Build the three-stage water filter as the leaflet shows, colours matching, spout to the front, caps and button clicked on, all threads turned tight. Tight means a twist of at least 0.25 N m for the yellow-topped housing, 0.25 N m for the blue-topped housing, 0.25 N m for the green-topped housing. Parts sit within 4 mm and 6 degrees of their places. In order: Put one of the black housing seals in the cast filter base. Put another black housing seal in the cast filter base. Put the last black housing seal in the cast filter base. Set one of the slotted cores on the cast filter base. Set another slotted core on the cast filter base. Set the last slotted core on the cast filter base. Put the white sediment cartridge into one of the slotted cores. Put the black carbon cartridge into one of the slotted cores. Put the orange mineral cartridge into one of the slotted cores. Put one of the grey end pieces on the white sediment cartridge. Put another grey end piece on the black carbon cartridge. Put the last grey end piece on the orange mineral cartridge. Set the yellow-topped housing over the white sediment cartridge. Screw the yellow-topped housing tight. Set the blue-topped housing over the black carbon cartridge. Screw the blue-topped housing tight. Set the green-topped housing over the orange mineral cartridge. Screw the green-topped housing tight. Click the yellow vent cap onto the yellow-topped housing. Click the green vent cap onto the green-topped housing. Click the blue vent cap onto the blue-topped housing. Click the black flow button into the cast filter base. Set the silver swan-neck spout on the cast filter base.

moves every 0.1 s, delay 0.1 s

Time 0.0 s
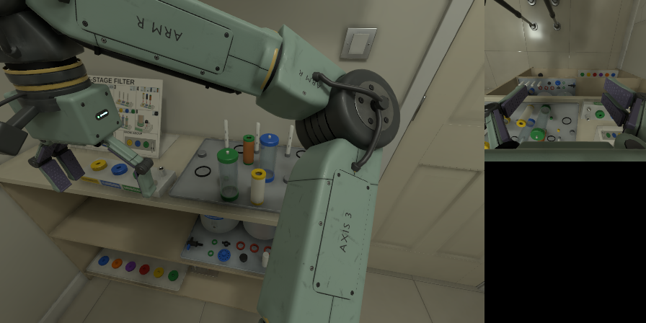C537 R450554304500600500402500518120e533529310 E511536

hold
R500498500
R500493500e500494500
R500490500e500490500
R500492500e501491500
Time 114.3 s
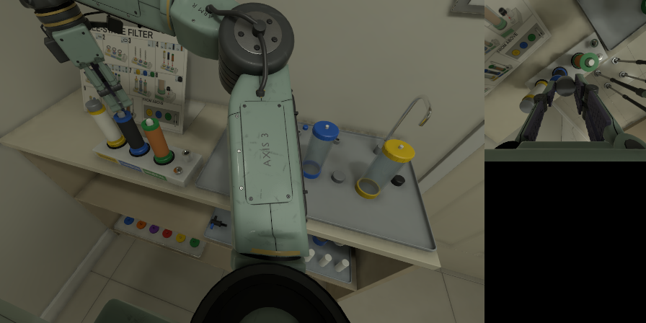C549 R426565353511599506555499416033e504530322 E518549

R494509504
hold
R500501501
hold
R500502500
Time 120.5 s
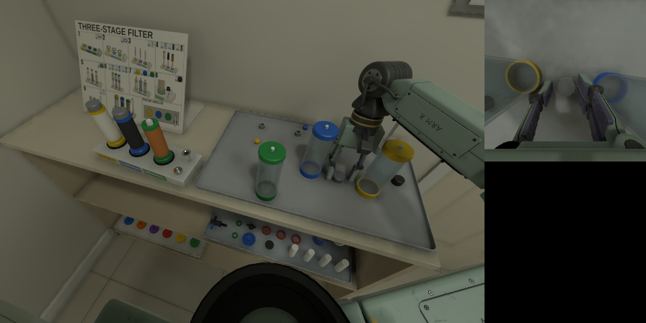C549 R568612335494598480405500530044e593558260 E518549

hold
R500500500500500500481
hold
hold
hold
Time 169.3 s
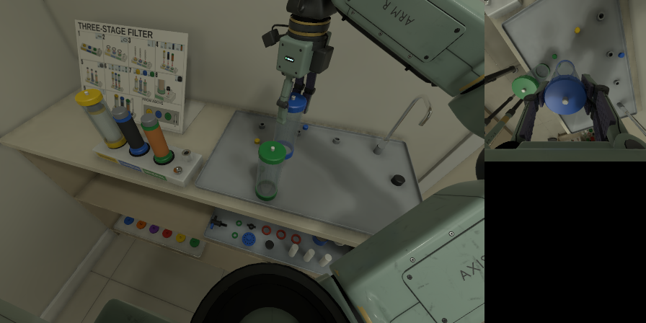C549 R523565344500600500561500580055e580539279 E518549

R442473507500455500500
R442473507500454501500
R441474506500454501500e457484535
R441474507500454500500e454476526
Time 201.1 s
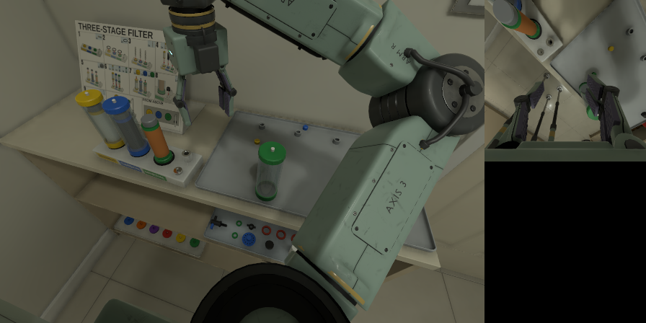C549 R485562334499600501582500558074e562539304 E518549

R559507480499453499500e541506447
R553507481499458499500e534502447
R543509484499466499500e525500451
R526514491499479500500e515496463
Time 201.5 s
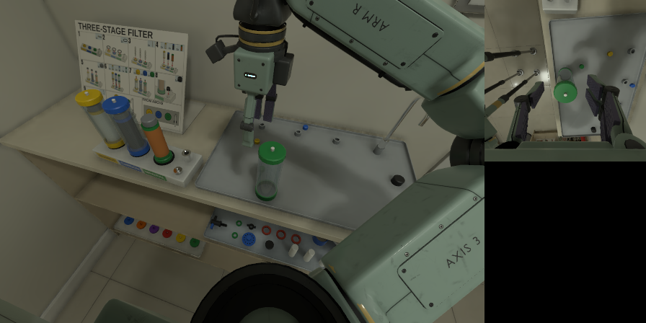C549 R509564326500600501530499595074e579541283 E518549

R512518496499490500500e507495475
R503514499e502495488
hold
R500500500
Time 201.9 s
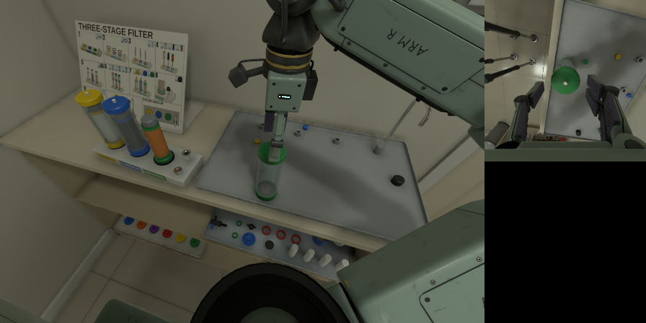C549 R516570323500600500511500599074e584540272 E518549

hold
hold
hold
R500510500
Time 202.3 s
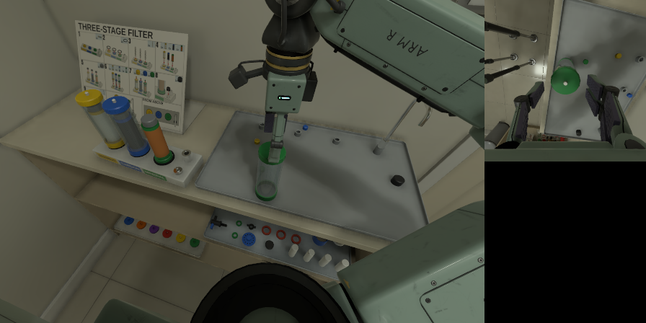C549 R516570323500600500511500599074e584540271 E518549

R500521499
R500527499
R500526500
R500521500
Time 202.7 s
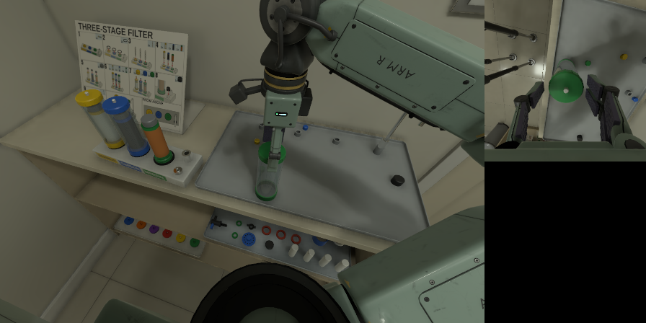C549 R516579323500600500511500599074e585543271 E518549

R500516500
R500509500
hold
hold
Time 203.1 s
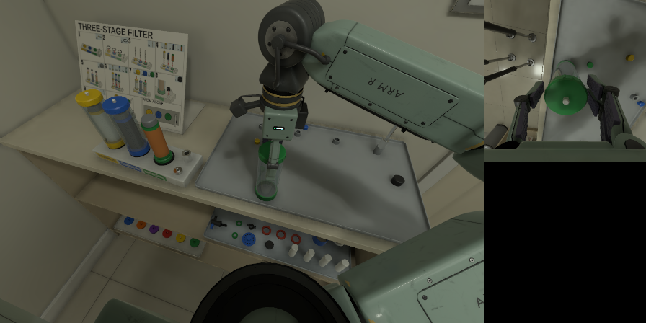C549 R516584323500600500511500599074e586546271 E518549

R500500500500499500473
hold
hold
hold
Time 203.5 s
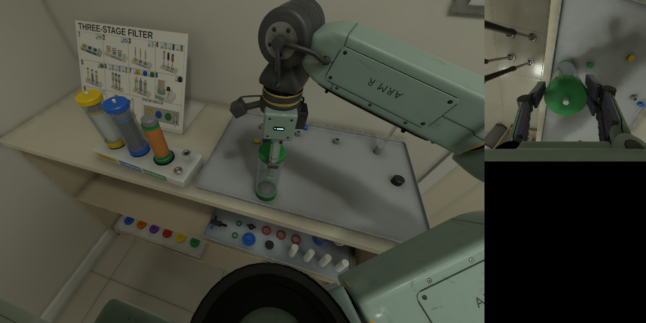C549 R516584323500600500510500599065e586547271 E518549

hold
hold
hold
hold
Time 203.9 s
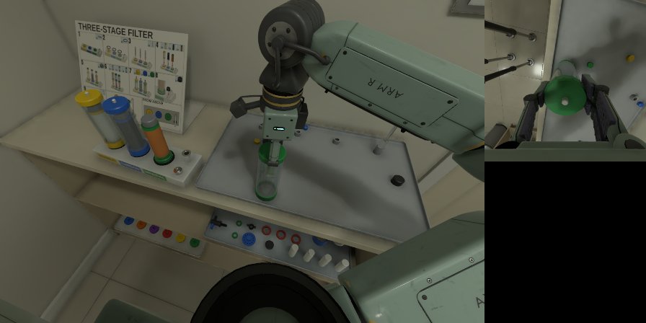C549 R516584323500600500510500599055e586546271 E518549

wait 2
R499488500500499500500
R495476502500496500500
R484466506500487500500
R471462510500475500500
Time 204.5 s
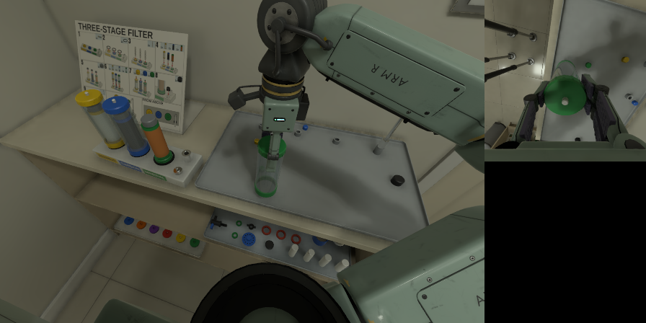C549 R515578323500600500506500600055e585545272 E518549

R458461514500464499500
R450462516500457500500
R447464518500454500500
R446464519501453500500
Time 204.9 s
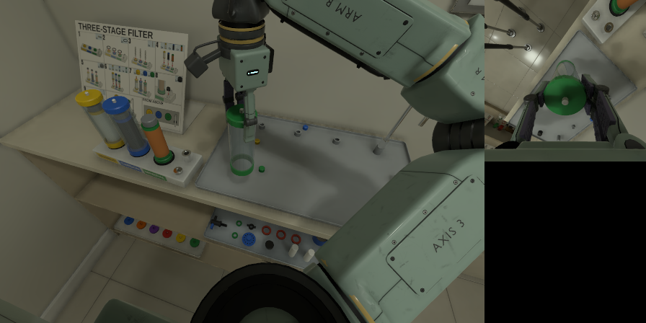C549 R497562329500600499455501590055e574538290 E518549

R445464519501452500500e446481540
R445463518501452501500e446472526
R449464516502453503500e452473515
R452465515504453505500e457480512
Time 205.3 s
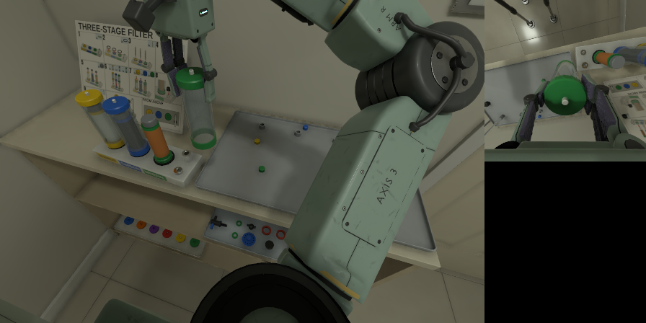C549 R475547336500600499409500542055e552531307 E518549

R455471514506454506500e462490513
R455477514507454506500e463496515
R457488514506459504500e464500515
R462498514505465501500e466502513
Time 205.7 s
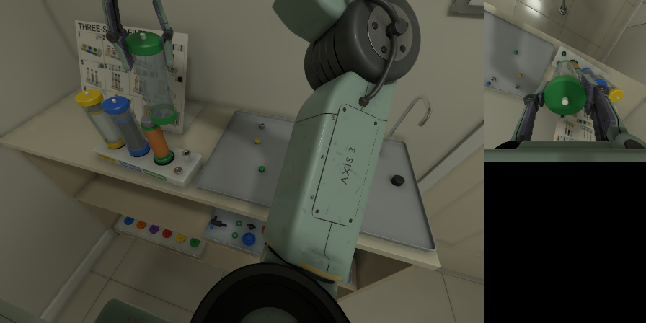C549 R459537341493600503401493486055e534525313 E518549

R473509511502477498500e474502509
R483513507500488497500e483502506
R492510504500495498500
hold
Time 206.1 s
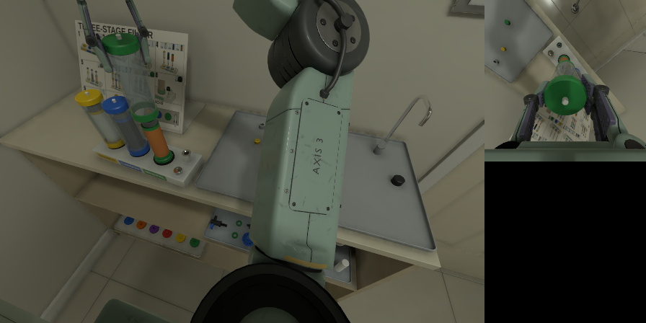C549 R446539345494600503413496451055e523526317 E518549

R501500501500500500500
hold
R500500500
R499501500
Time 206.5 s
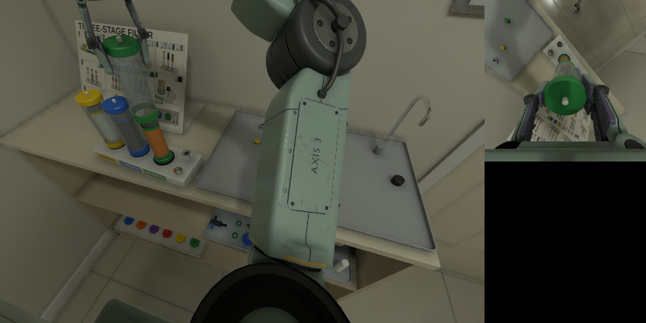C549 R446540346494600503413496451055e522526318 E518549

R497507501499500498500
R495515503498500496500
R494523504498500495500e494505504
R495528503498500496500e499507505
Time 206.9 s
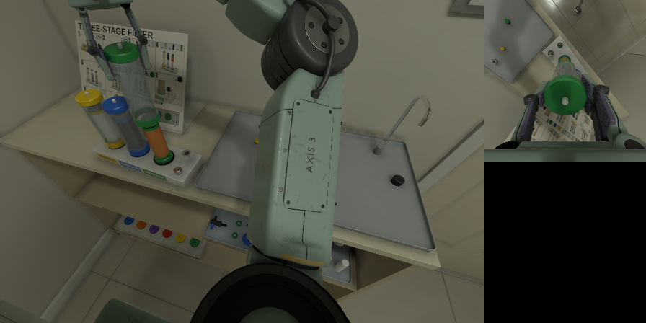C549 R445544347497600501413498451055e520527319 E518549

R498535501
R499540500
R500543500
R500540500
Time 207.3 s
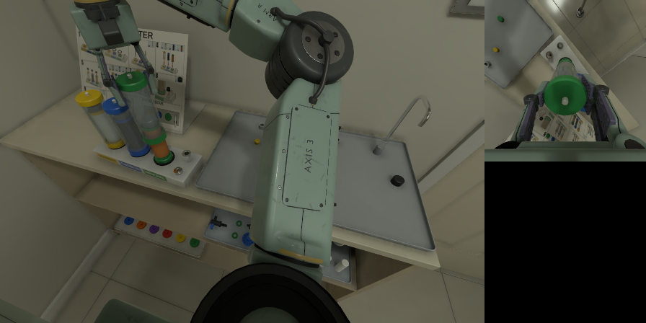C549 R443559347500600500413500451055e522532321 E518549

R500532500
R500523500
R500517500
R500513500
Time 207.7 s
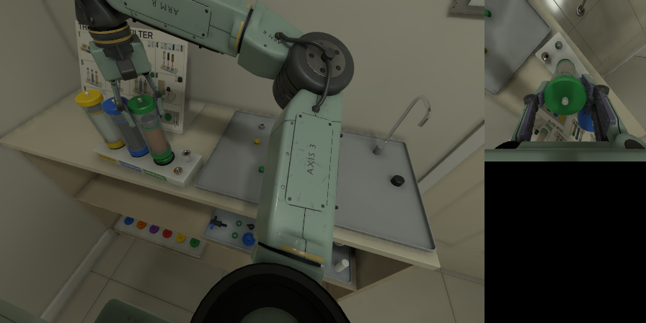C549 R444572347500600500413500451055e526539324 E518549

R500507500
hold
hold
R500501500500512500500
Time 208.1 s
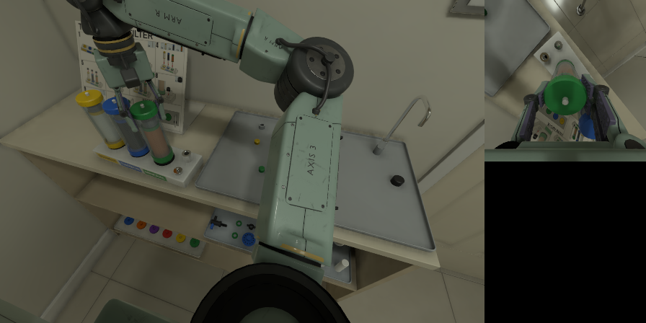C549 R444574347500600500413500451055e527541325 E518549

R500501500500525500500
R501501500500537500500
R501501500500545500500
R501501500500551500500e501490494
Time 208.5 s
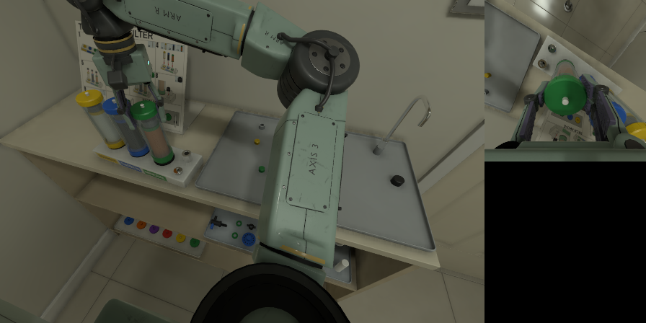C549 R444574347500600500402500478055e527538323 E518549

R501501500500553500500e501494496
R501501500500553500500e500500500
R501501499500554500500e500499500
R501501499500553500500e500498499
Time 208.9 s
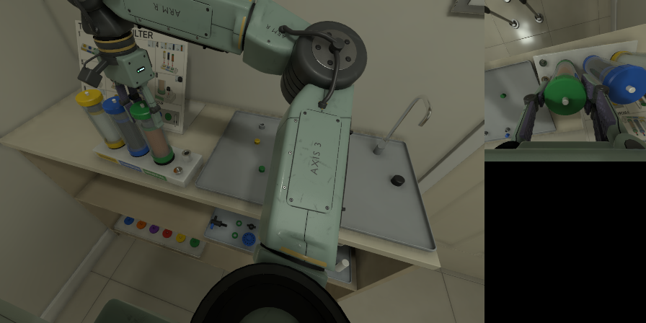C549 R444574347500600500419500558055e528535322 E518549

R501501499500553500500e500500500
R501501499500554500500e500500500
R501501499500554500500e500502501
R500501499500554500500e500500500
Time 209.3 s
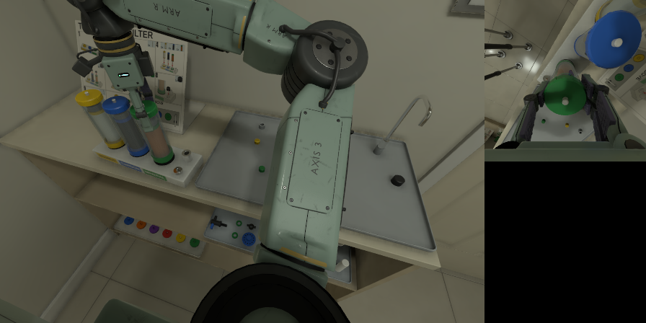C549 R444574347500600500480500598055e528535321 E518549

R500501499500554500500e500502501
R500501499500554500500e501500500
R500501499500554500500e501502501
R500501499500554500500e501500500
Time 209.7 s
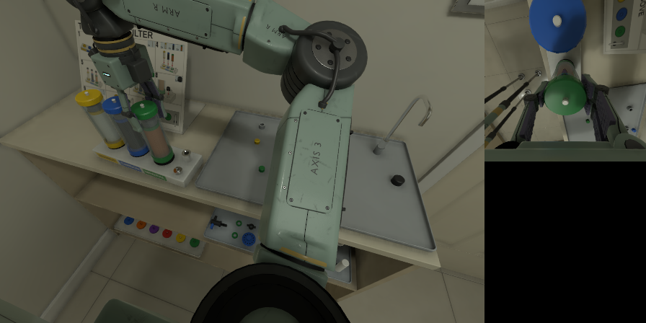C549 R444574347500600500545500589055e528535321 E518549

R500501499500553500500e500502501
R500501499500554500500
R500501499500554500500e500501500
R500501499500554500500e501500500
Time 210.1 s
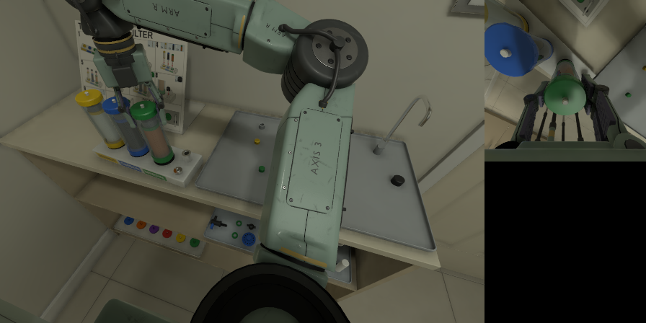C549 R444574347500600500597500525055e528534321 E518549

R500501499500554500500e500505503
R500501499500553500500e501500500
R500501500500554500500e500504502
R500501500500555500500
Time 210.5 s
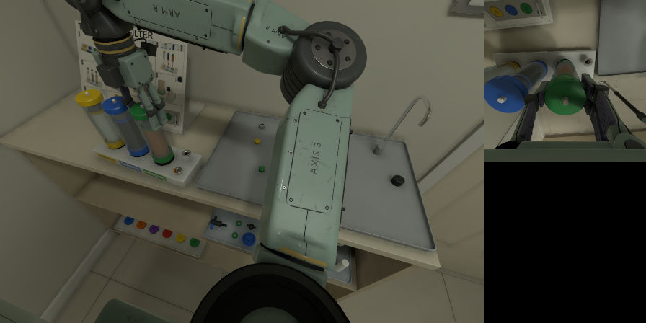C549 R444574347500600500588500452055e528535321 E518549

R500501500500554500500e500499499
R500501500500547500500e500502501
R500501500500538500500
R500501500500527500500
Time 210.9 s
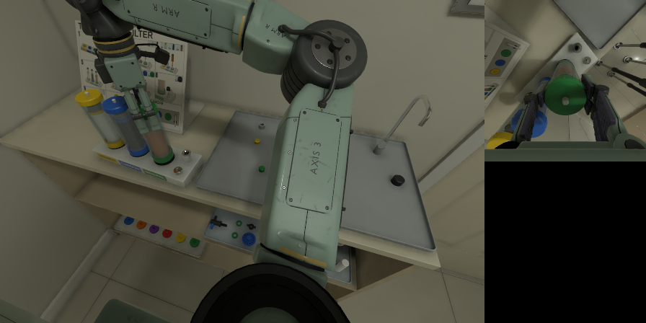C549 R443574347500600500535500406055e528535321 E518549

R500501500500518500500
R500501500500510500500
hold
hold
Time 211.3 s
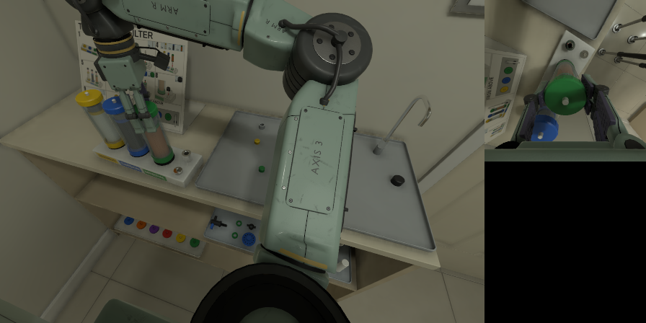C549 R443575347500600500512500401055e528532320 E518549

R500500500500500500500
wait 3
R500500500500500500511
hold
hold
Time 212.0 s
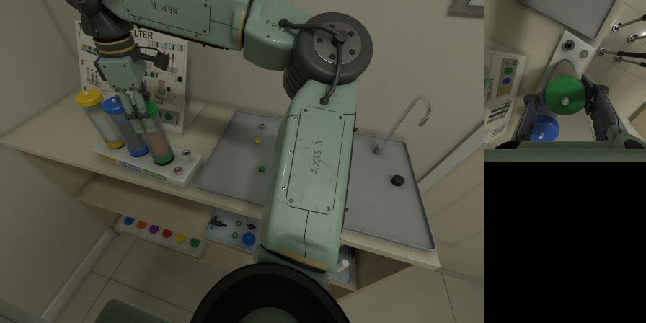C549 R443575347500600500512500401056e528532320 E518549

hold
R500500500500498500500
R500500500500488500500
R500501500500475500500
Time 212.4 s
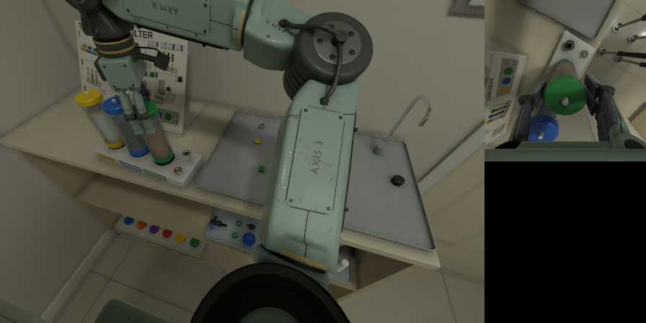C549 R443575347500600500513500401066e528532320 E518549

R500501500500461500500
R501501499500451500500
R500500500500445500500
R500500500500444500500e497521511
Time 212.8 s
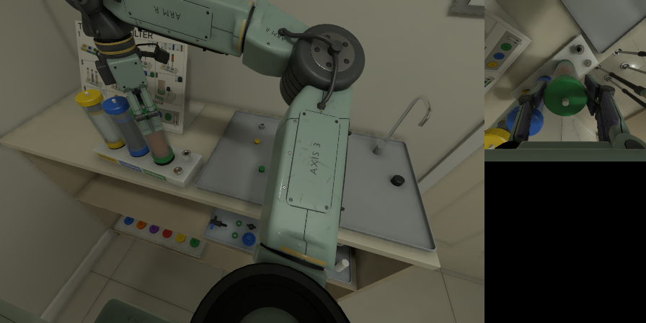C549 R444575347500600500558500419066e528537322 E518549

R500500500500444500500
R500501500500444500500e498513506
R500501500500444500500e499503501
R500500500500444500500
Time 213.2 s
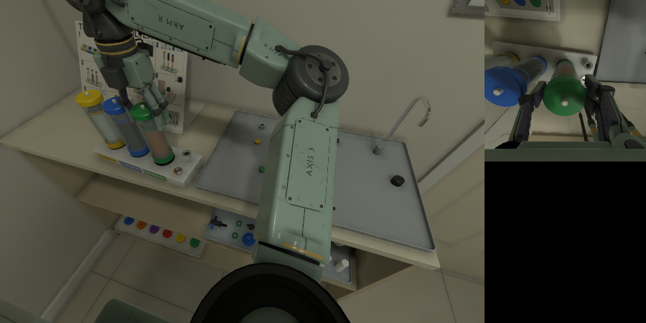C549 R444575347500600500599500485066e527544326 E518549

R500500500500444500500e500497499
R500500500500443500500
R500500500500444500500e501496498
R500500499500443500500
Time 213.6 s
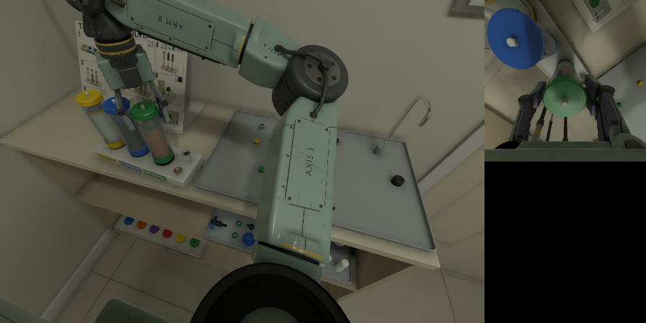C549 R444575347500600500580500559066e526544326 E518549

R500499500500444500500e501499499
R500500500500443500500e500498499
R500500500500443500500
R500500500500444500500e501499499
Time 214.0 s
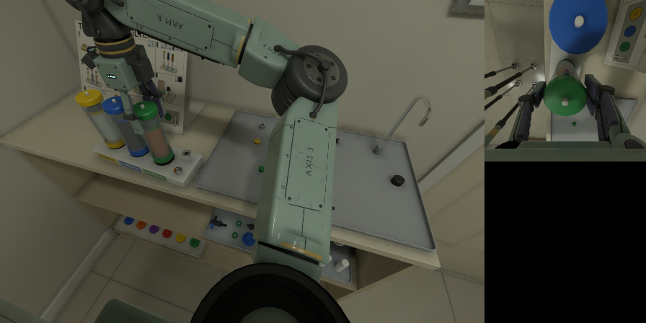C549 R444575347500600500513500599066e526544326 E518549

R500500500500444500500
R500500500500444500500e501495498
R500501500500444500500e500500500
R500500500500444500500e500499500
